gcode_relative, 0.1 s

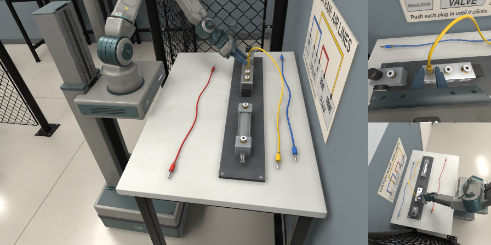R 556 198 949, 74 0 -67, 1 -100 1, 25. Base. Camera 585 -910 1542, -23 73 -64, 97 21 -11

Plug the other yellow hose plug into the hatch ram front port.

G91 G1 X-9.2 Y-3.3 Z10.5 A-0.8 B1.1 C0.9 S25.2
